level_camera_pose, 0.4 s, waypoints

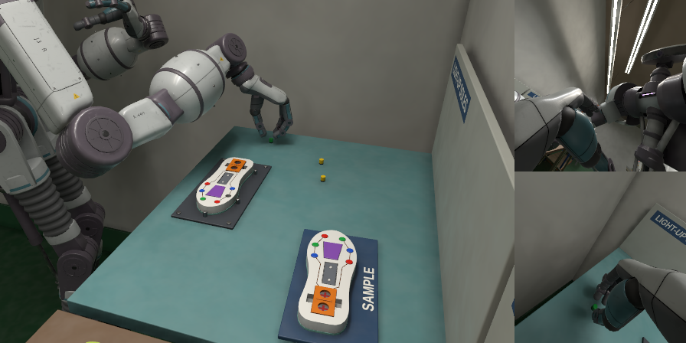R 43 486 1133, 2 100 -1, 100 -2 -4, 17, tips 21 39 153, 34 77 155, 9 76 155. L -437 180 1163, -78 -1 -63, -52 57 64, 119, tips 21 13 152, 30 -130 154, 6 -130 154. Base. Camera 525, 1 48 88, 100 -1 0
R511622533502600499600498496017t500500500i500500500m500500500 L391545541422499437448557564119t500500500i500500500m500500500 B500500500

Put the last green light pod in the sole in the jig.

R511625534502600499600498496012t500504499i500497500m499498500
